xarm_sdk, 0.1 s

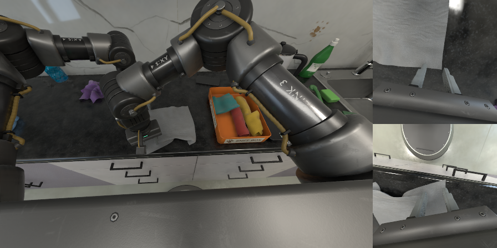R 350 134 41, -1 0 -100, -37 93 0, 38. L 557 187 42, 0 0 -100, 1 100 0, 40. Base. Head -3 56. Camera 121 -4 521, 56 -3 -83, -5 -100 0
right.set_servo_cartesian([350.4, 133.6, 41.4, 180.0, -0.6, -158.4])
right.set_gripper_position(297)
left.set_servo_cartesian([557.1, 187.2, 41.8, -180.0, 0.1, 179.7])
left.set_gripper_position(305)
base.move(0.0, 0.0, 0.0)
head.move(-3.1, 56.1)

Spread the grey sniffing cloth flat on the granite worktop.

right.set_servo_cartesian([348.5, 134.9, 37.2, 180.2, -0.1, -158.9])
left.set_servo_cartesian([558.1, 185.3, 37.6, -179.9, 0.1, 181.7])
